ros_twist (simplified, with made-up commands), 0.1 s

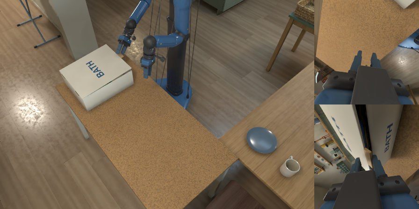R 356 -96 180, 75 31 -58, -61 0 -79, 37. L 384 275 273, 23 12 -97, -87 -41 -26, 30. Base. Camera 990 1158 1408, -36 -47 -81, -78 63 -2

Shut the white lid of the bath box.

right_twist: {linear: {x: -0.004, y: 0.000, z: -0.047}, angular: {x: 0.00, y: -0.04, z: 0.00}}
right_gripper: {position: 0.037}
left_twist: {linear: {x: 0.000, y: 0.000, z: 0.000}, angular: {x: 0.00, y: 0.00, z: 0.00}}
left_gripper: {position: 0.030}
cmd_vel: {linear: {x: 0.000, y: 0.000}, angular: {z: 0.00}}
